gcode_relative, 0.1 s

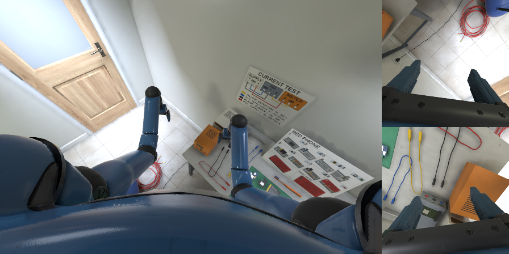R 463 -176 229, 0 0 -100, 0 100 0, 94. L 570 265 259, 0 0 -100, 0 100 0, 94. Base. Camera 98 11 956, 52 6 -85, 12 -99 0

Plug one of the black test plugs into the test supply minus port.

T1 G91 G1 X0.5 Y-0.1 Z-6.3
T2 G91 G1 X0.5 Y0.0 Z-6.0
